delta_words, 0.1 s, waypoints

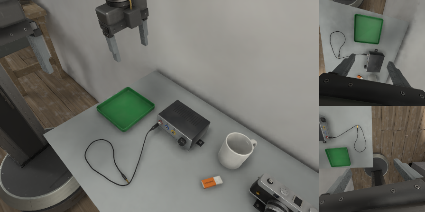R -233 218 244, 0 100 0, -54 0 -84, 110. L -63 270 460, 11 99 8, 71 -14 69, 84. Camera 565, 4 73 68, 100 -5 0

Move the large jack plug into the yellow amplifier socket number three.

R right 0 L left 10 down 20 near 10 tipaway 3 cw 8 tipright 4 close 8
